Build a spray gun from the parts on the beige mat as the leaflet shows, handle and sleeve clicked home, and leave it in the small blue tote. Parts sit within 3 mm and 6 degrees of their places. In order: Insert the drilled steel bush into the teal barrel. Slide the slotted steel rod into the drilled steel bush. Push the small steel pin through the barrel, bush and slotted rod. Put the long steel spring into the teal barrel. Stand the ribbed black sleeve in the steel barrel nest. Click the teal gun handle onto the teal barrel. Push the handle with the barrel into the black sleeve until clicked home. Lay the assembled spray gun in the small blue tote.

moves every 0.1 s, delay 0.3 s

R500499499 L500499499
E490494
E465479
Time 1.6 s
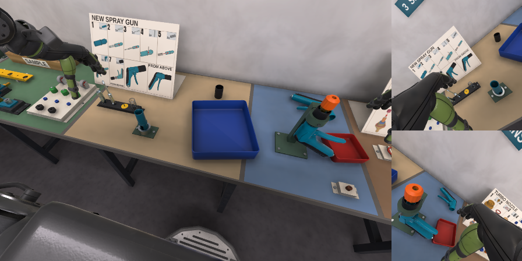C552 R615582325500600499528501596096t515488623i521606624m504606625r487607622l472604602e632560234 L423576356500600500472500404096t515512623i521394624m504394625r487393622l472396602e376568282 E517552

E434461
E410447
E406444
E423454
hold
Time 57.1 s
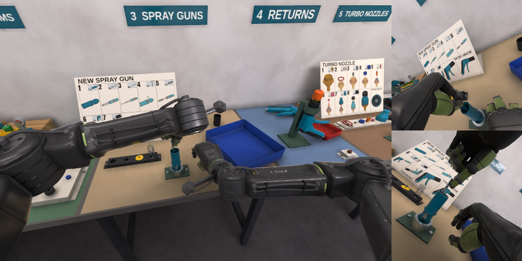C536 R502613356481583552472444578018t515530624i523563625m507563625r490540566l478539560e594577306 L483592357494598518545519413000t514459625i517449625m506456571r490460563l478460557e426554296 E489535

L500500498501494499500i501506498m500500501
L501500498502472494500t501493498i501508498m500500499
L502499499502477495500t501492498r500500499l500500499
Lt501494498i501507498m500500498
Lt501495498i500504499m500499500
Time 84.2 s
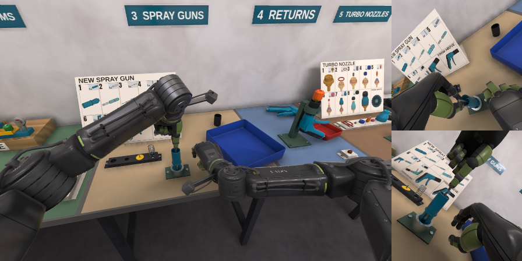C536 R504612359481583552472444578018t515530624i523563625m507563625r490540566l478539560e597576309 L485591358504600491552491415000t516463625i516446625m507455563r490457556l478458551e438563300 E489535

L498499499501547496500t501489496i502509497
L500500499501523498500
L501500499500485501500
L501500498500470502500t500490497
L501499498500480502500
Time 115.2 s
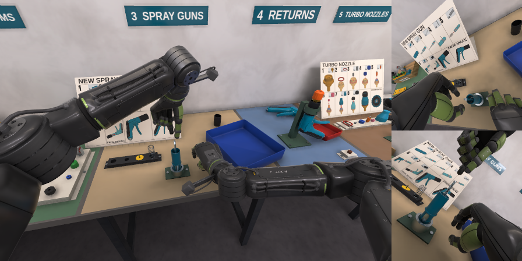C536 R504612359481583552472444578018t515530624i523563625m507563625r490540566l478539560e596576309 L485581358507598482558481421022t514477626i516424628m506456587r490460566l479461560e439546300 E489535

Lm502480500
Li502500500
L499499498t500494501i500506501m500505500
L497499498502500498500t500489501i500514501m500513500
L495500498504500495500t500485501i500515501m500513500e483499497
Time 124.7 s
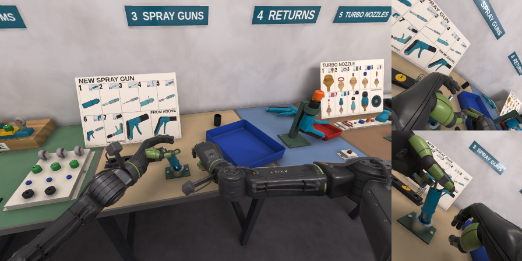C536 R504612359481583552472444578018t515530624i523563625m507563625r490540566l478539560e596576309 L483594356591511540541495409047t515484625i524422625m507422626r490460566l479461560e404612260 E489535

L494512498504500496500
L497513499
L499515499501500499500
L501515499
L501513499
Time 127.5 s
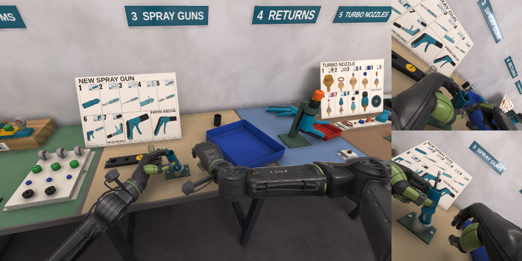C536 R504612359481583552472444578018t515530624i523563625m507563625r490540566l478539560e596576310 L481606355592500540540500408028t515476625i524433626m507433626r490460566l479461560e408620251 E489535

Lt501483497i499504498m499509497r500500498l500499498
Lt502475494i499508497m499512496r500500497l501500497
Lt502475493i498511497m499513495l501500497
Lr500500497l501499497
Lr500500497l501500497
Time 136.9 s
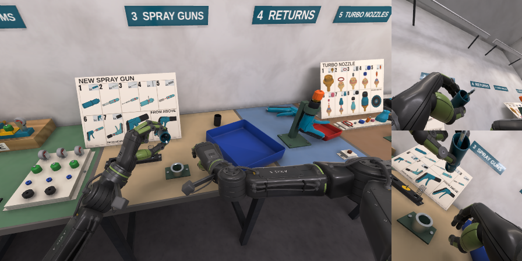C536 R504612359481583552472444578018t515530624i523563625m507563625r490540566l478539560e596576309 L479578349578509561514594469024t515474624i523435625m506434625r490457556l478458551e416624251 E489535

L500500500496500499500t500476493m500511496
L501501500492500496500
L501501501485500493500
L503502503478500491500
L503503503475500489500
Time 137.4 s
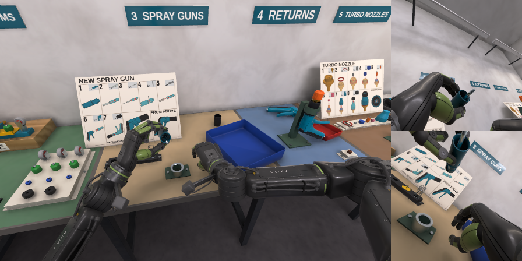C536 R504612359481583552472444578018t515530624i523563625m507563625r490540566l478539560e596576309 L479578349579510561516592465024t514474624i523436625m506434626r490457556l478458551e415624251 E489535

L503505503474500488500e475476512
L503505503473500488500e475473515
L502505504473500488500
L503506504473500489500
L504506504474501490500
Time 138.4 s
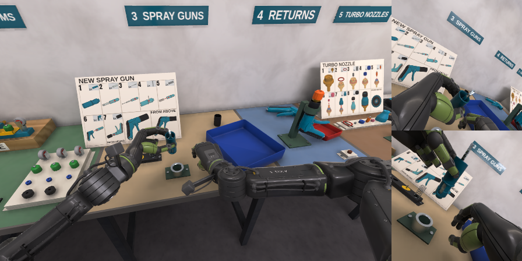C536 R504612359481583552472444578018t515530624i523563625m507563625r490540566l478539560e597576309 L482586354587526543540515410024t513474624i523436625m507434626r490457556l478458551e398603264 E489535

L504521505496500499500
L503517503
L502511501500500500500
L501504500
hold
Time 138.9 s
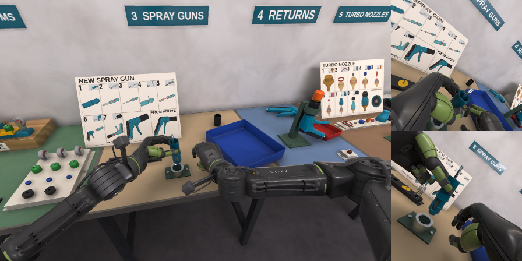C536 R504612359481583552472444578018t515530624i523563625m507563625r490540566l478539560e597576309 L484596356588527538540498409024t514474624i523436625m506434626r490457556l478458551e400604265 E489535

hold
L500499499499500501500
L500500499498499501500
L499501500497498503500t504476493m500513495
L499502500496498504500
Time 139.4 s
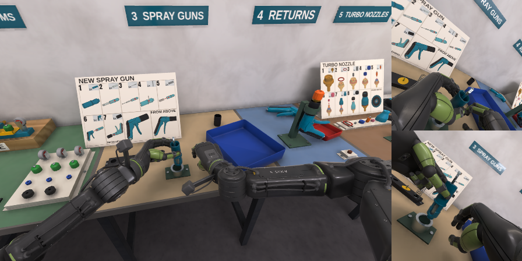C536 R504612359481583552472444578018t515530624i523563625m507563625r490540566l478539560e597576309 L485598357588527538540498409024t514474624i523436625m506434626r490457556l478458551e401604265 E489535

L500504500497499503500
L500506500498499502500
L500508500
L500508500
L500506499
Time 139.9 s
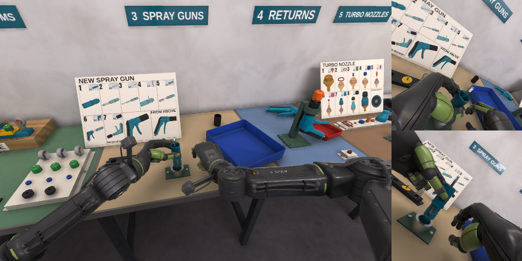C536 R504612359481583552472444578018t515530624i523563625m507563625r490540566l478539560e597576309 L484601357586534539543495410024t515474624i523436625m507434626r490457556l478458551e401604266 E489535

L500502499
L500500499
hold
hold
hold
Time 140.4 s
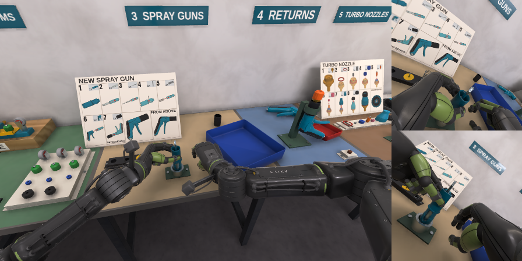C536 R504612359481583552472444578018t515530624i523563625m507563625r490540566l478539560e597576309 L485604357585534539543495410024t515474624i523436625m507434626r490457556l478458551e402605266 E489535

L499499499
L499500499
L499502499499500500500
L500503499499499501500
L500503499
L500503499500499500500
L499502499
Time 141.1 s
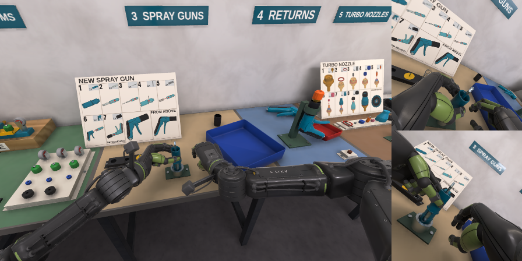C536 R504612359481583552472444578018t515530624i523563625m507563625r490540566l478539560e597576309 L484605357585535539544494410024t515474624i523436625m507434626r490457556l478458551e402605265 E489535

L499501499
hold
hold
Lt502482495i499508498m499510496
Lt500494499i500503500m500503499
Lt500501500i500499500m500499500
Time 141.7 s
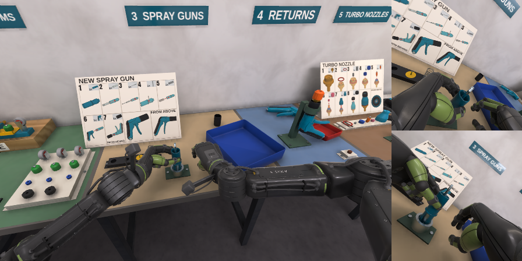C536 R504612359481583552472444578018t515530624i523563625m507563625r490540566l478539560e597576309 L484606357585535540545494411024t515474624i523435625m507434626r490457556l478458551e403606265 E489535

Lt500503500i500497500m500497500
Lt500505500i500495500m500495500
Lt500509500i500489500m500489499r500502503l500502503
Lt500506500i500492500m499492499r500502506l500501503
Lt500503500m499496500r500500505l501502506
Lr500500503l501501503
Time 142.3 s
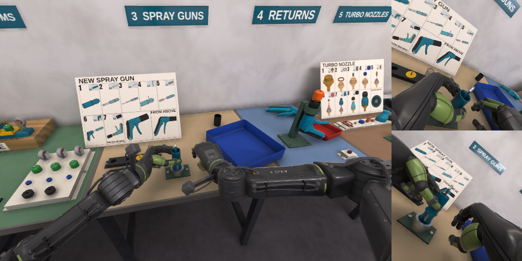C536 R504612359481583552472444578018t515530624i523563625m507563625r490540566l478539560e596576309 L484607357585535540545494411037t515480625i524429625m507427626r490458557l478458551e403607265 E489535

Lt500499500m500501500r500500502
Lr500500502l500500502
Lr500500502
Lr500500502
Ll500500502
Lr500501501
Lr500501501
L497497498r500501501l501501501
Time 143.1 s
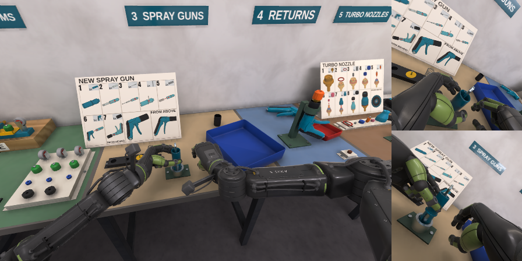C536 R504612359481583552472444578018t515530624i523563625m507563625r490540566l478539560e597576309 L484606357585535540545494411043t515483625i524424625m506424625r490459565l478460559e403606265 E489535

L493496496e491494498
L486493493500500501500
L481490491499500502500
L479489493496500507500
L481489497494501513500
L484489501492501519500
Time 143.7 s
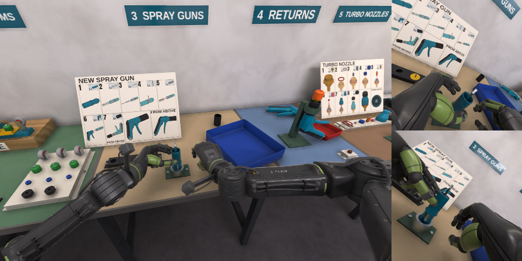C536 R504612359481583552472444578018t515530624i523563625m507563625r490540566l478539560e596576309 L479604355584537540545494411043t515483625i524424625m506424625r490460566l479461560e397603263 E489535

L486489504490501523500
L486489504489501524500e500460525
L487490504489501524500e505462525
L487490504489501524500e510465525
L487490504489501524500
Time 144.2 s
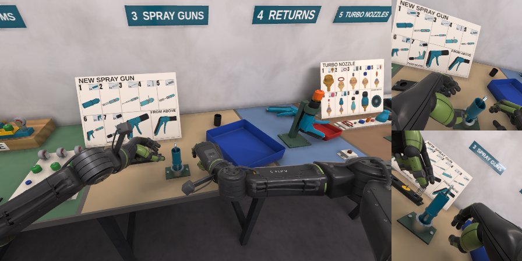C536 R504612359481583552472444578018t515530624i523563625m507563625r490540566l478539560e597576310 L469600356566568531546496411043t515483625i524424625m506424625r490460566l479461560e392585271 E489536

L487491505489501524500
L487491505489501524500
L488491504489501523500
L489492504491500521500
L492494503493500516500
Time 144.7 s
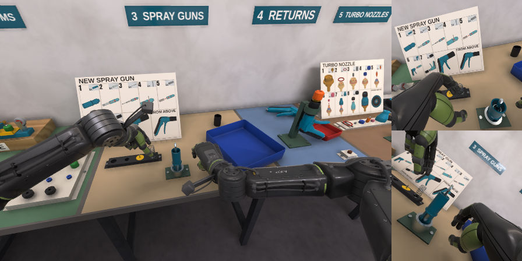C536 R504612359481583552472444578018t515530624i523563625m507563625r490540566l478539560e597576309 L460597358529595512545498411043t515483625i524424625m506424625r490460566l479461560e399568283 E489535

L495496501496500510500
L498498500498500505500
hold
hold
hold
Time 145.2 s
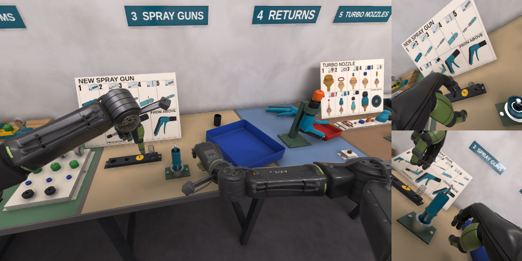C536 R504612359481583552472444578018t515530624i523563625m507563625r490540566l478539560e596576309 L455595360505600501545499411043t515483625i524424625m506424625r490460566l479461560e406561289 E489535

Lt500501500i500498501
L499499499t499507501i498491502m499509497
Lt499517501i495481501m499525479
Lt500525499i494476498m500531459
Lt501522497i494481496m500521460
Li498489497m500505474
L500499499i497496499m501501489
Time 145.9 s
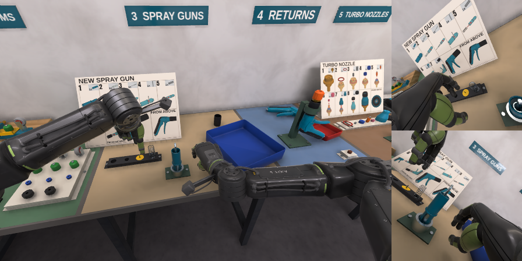C536 R504612359481583552472444578018t515530624i523563625m507563625r490540566l478539560e597576309 L455595360504600501545499411053t514494626i520409627m506443612r490460566l479461560e406561289 E489535

Li499499500m501500494
Lt500501500
Lt500486502i500514502
L499500500500501501500t500482502i500511502
L498500502499501503500i500514501
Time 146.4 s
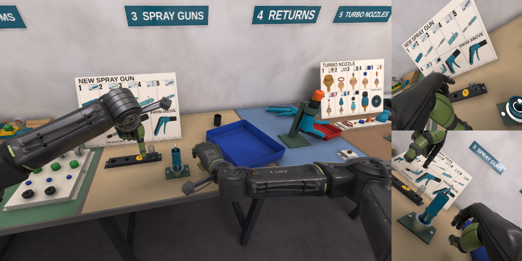C536 R504612359481583552472444578018t515530624i523563625m507563625r490540566l478539560e597576309 L455596360505600501545499411071t515512623i515394624m506456575r490460566l479461560e406561289 E489535

L497501504498500505500t500489500i500511500
L497502505497500506500t500488500i500510500
L496503506497500506500t500487500i500510500
L495503507497500507500t500489500i500510500
L495503507497500507500t500491500i500511500
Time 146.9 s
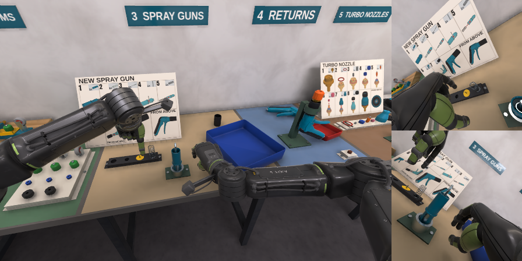C536 R504612359481583552472444578018t515530624i523563625m507563625r490540566l478539560e597576309 L454596361499600498545499411042t515492625i516414626m507456574r490460566l479461560e409560291 E489535

L496502506497500507500t500491500i500512500
L495503506498500507500t500490500i500513500
L495503506498501507500t500495499i500504499
L495503506497500507500t500493498i500509498m500500499r500500499l500499499
Re501500500 L495503507497500507500t500496500i500504500m499500500r500500501e514494506
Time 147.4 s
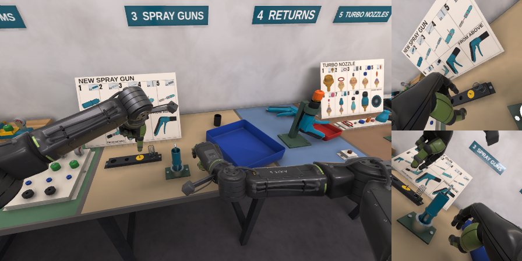C536 R504612359481583552472444578018t515530624i523563625m507563625r490540566l478539560e596576309 L451599365487599492545499410017t515476625i516430626m507456574r490460566l479461560e415558294 E489535

L495503507497500508500t500494498i501508498m500500499r500500499l500500499
L496503506497500507500t501487496i502514495m500500497r500500497l500500497
L496504506497501507500t500501500i499500500m500500501r499500500l500500501
L495504506497501507500t500497500i500503500m500501500r500499500l501500500
L496504505498500506500t501491497i502508497m500500498r500499498l500500498
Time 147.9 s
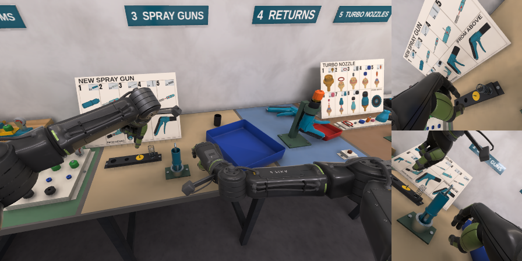C536 R504612359481583552472444578018t515530624i523563625m507563625r490540566l478539560e597576309 L448601369473595487544500410002t516466623i516442624m506456573r490460565l479461559e421556296 E489535

L497504504498500505500t499504502i499495502m500500499r500500499l500500499
L497505503498500504500m500500502r500500502l500500502
L498506503499500503500m500500502r500500502l500500502
L499507502500500502500m500500502r500500502l500500502
L500507501
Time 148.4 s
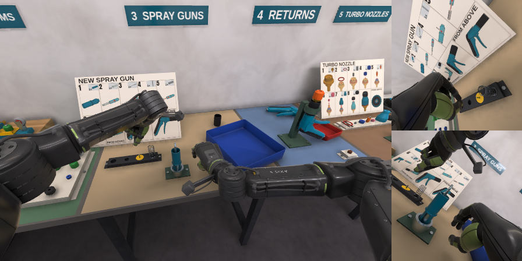C536 R504612359481583552472444578018t515530624i523563625m507563625r490540566l478539560e596576309 L446603372463591482543500410000t515463623i517445624m506456572r490460563l479461557e428557298 E489535

L501507500
L501507499500500500500
L501507499
L501507499
L500505499
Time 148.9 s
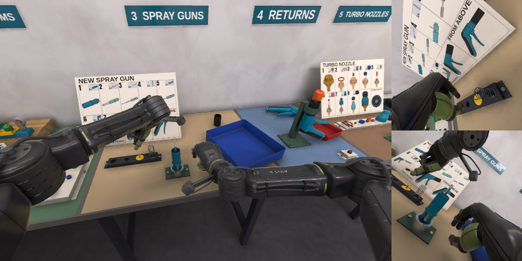C536 R504612359481583552472444578018t515530624i523563625m507563625r490540566l478539560e596576309 L446608373461590481544500410005t515468625i515439626m506456574r490460566l478461560e430559299 E489535

L500502499
hold
hold
hold
hold
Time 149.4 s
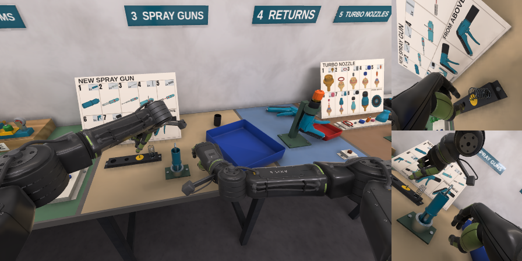C536 R504612359481583552472444578018t515530624i523563625m507563625r490540566l478539560e596576309 L446611373460590481544500410005t515468625i515439626m506456574r490460566l478461560e430561299 E489535

hold
L498498499
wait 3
L499501499
L499503499
L499507499
L500509499
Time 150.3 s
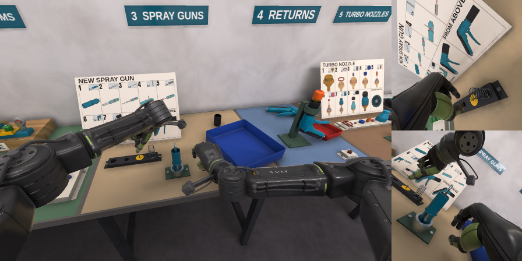C536 R504612359481583552472444578018t515530624i523563625m507563625r490540566l478539560e596576309 L446611373460590481543500410005t515468625i515439626m506456574r490460566l478461560e430561299 E489535

L500511499
L499512499
L499512499
L499511499
L500508499
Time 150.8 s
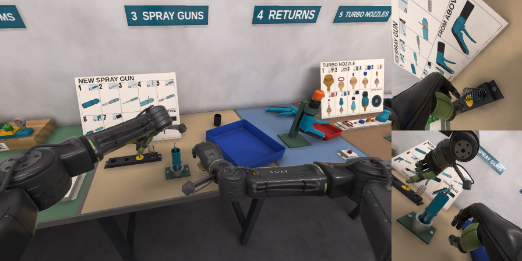C536 R504612359481583552472444578018t515530624i523563625m507563625r490540566l478539560e596576309 L446616373460590481544500410005t515468625i515439626m506456574r490460566l478461560e431564299 E489535

L500504499
hold
hold
L499499498
hold
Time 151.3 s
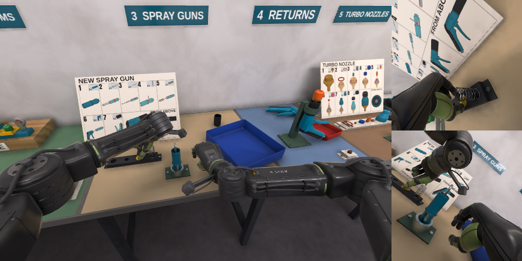C536 R504612359481583552472444578018t515530624i523563625m507563625r490540566l478539560e596576309 L446620374460590481544500410005t515468625i515439626m506456574r490460566l478461560e431566299 E489535

hold
L500499499
L501498498
hold
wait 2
Lt501493500i501506500
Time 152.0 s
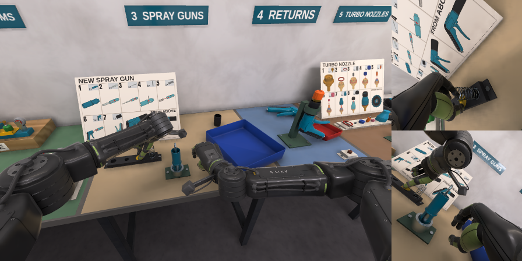C536 R504612359481583552472444578018t515530624i523563625m507563625r490540566l478539560e596576309 L447620373460590481543500410005t515468625i515439626m506456574r490460566l478461560e431566299 E489535

hold
Lt500493500i501507500
Lt500494499i501506499
Lt500497499
Lt501495498i501506498m500500498r500500498l500500498
Lt500496498m500500497r500500497
